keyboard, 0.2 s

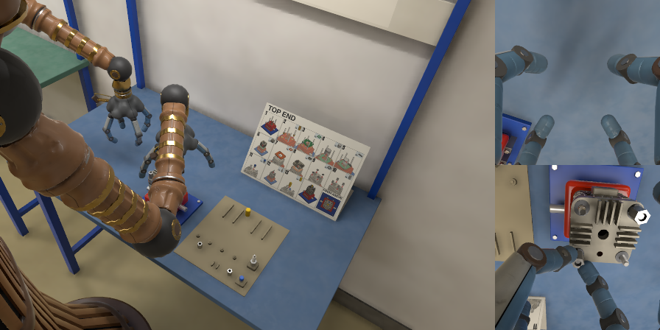R -152 921 911, -1 100 0, -30 0 95, 8, tips 0 -14 179, 116 0 177, 0 14 179, -116 0 177. L -373 993 1160, 0 100 0, -63 0 78, 101, tips 0 60 179, 61 0 179, 0 -60 179, -60 0 179. Base. Camera 1108, 6 69 72, 100 -9 0

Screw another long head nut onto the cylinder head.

R> s1 e24 x8 L> x1
